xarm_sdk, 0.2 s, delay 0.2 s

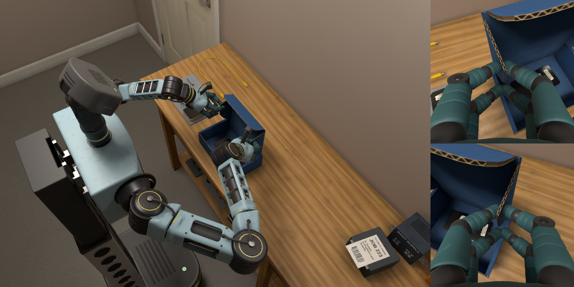R 503 -104 165, 67 29 -68, 39 -92 0, 0, tips 19 -7 130, 19 7 131, -19 4 130, -19 -7 130. L 502 113 164, 68 -28 -68, -38 -93 0, 0, tips 19 6 131, 19 -8 130, -19 -5 130, -19 5 130. Base. Camera 26 -693 1252, 28 50 -82, 85 -53 -3
right.set_servo_cartesian([503.3, -103.9, 165.1, -179.8, -47.2, 22.9])
right.set_gripper_position(0)
right.move_thumb(19.2, -7.1, 130.4)
right.move_index(18.6, 6.8, 130.8)
right.move_middle(-18.6, 3.7, 130.3)
right.move_ring(-18.6, -6.5, 130.0)
left.set_servo_cartesian([502.3, 113.3, 164.4, 180.0, -47.3, -22.3])
left.set_gripper_position(0)
left.move_thumb(19.5, 5.6, 130.7)
left.move_index(18.6, -8.0, 130.3)
left.move_middle(-18.6, -4.7, 130.0)
left.move_ring(-18.6, 5.5, 130.1)
base.move(0.0, 0.0, 0.0)

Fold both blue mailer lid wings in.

right.set_servo_cartesian([502.5, -94.3, 163.1, -180.4, -47.1, 25.7])
right.move_thumb(19.2, -7.9, 129.9)
right.move_index(18.6, 8.0, 131.2)
right.move_middle(-18.6, 5.2, 130.3)
right.move_ring(-18.6, -7.1, 130.0)
left.set_servo_cartesian([501.9, 104.1, 162.5, 180.3, -47.1, -25.1])
left.move_thumb(19.1, 6.4, 130.2)
left.move_index(18.6, -9.2, 130.8)
left.move_middle(-18.6, -6.3, 130.1)
left.move_ring(-18.6, 6.0, 130.1)
